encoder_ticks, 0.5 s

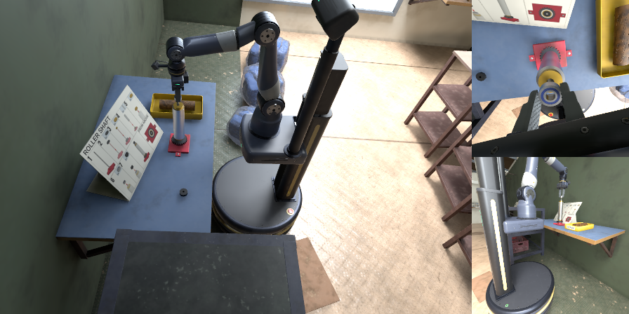R joints -6 20 80 0 81 0, 477 45 1027, -1 0 -100, 11 -99 0, 30. Torso joints 428. Base. Camera 402 1119 1938, -13 -63 -77, -99 7 11
1980,2271,2958,2050,2968,2043,30,428,0,0,2048

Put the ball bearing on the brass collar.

1980,2288,3003,2051,2906,2042,1,428,0,0,2048
